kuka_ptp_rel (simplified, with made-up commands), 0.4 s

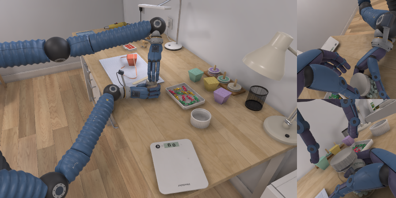R joints 51 -1 -44 76 -38 -59 145, 987 134 40, 84 49 -21, 51 -86 1, 53, tips 15 4 145, 22 76 141, 6 68 142, -10 80 138. L joints 90 7 -46 30 85 -108 -94, 971 104 124, 0 -1 -100, 49 87 0, 77, tips 15 5 142, 23 -88 142, 6 -88 142, -10 -89 137. Torso joints 230. Camera 556 -746 680, 34 73 -60, 91 -42 0

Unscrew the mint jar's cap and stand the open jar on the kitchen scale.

R: GRIP(25.3)
R: SET_thumb({thumb_x 2.5, thumb_y 31.1, thumb_z -4.9})
R: SET_index({index_x -0.7, index_y -15.2, index_z -5.9})
R: SET_middle({middle_x 0.0, middle_y -9.5, middle_z -4.5})
R: SET_ring({ring_x 0.0, ring_y -7.3, ring_z -1.6})
L: PTP_REL {A1 0.03, A2 -0.19, A3 -0.02, A4 -0.50, A5 -0.11, A6 -0.01, A7 -0.51}
L: GRIP(77.4)
